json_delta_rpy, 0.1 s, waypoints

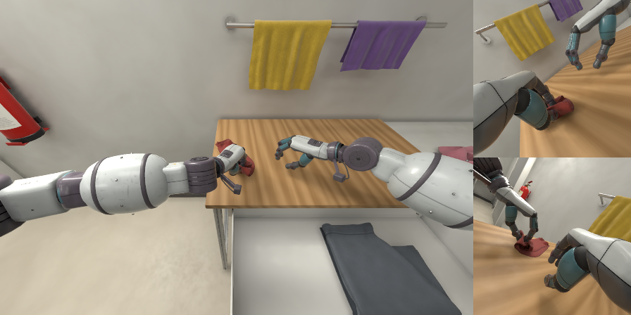R 721 -188 220, 32 35 -88, 59 66 47, 30, tips 21 33 153, 30 83 155, 6 84 154. L 712 -9 191, 39 -19 -90, -82 37 -44, 3, tips 23 -50 150, 30 -74 154, 6 -72 154. Base. Head 0 42. Camera 236 0 673, 74 0 -67, 0 -100 0

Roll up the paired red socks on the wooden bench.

{"right": {"position": {"x": -0.2, "y": -0.2, "z": -0.3}, "grip": 0.26, "thumb": {"thumb_x": 0.3, "thumb_y": 0.1, "thumb_z": -0.7}, "index": {"index_x": 0.1, "index_y": 0.8, "index_z": 0.1}}, "left": {"position": {"x": -28.6, "y": -6.1, "z": 0.9}, "rotation": {"roll": 1.3, "pitch": 1.8, "yaw": 0.3}, "grip": 0.00, "thumb": {"thumb_x": 2.1, "thumb_y": -22.6, "thumb_z": -9.8}, "index": {"index_x": -0.7, "index_y": 19.2, "index_z": -7.6}, "middle": {"middle_x": 0.5, "middle_y": 8.4, "middle_z": -3.8}}, "base": {"forward": -0.3, "left": 0.0, "turn_left": 0.0}, "head": {"pan": -0.3, "tilt": 0.0}}
